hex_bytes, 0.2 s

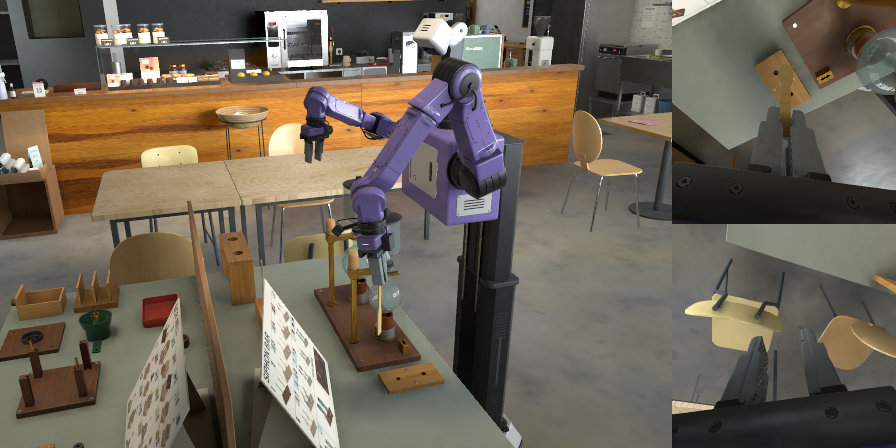R -92 531 2043, -9 99 11, -73 0 -68, 35. L 94 642 1296, 14 99 -6, 44 -1 90, 11. Base. Camera 917, -1 36 93, 100 2 0

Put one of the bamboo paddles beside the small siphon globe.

800800800800800800A1C74C8A688C7BE7FA638FEC800800800
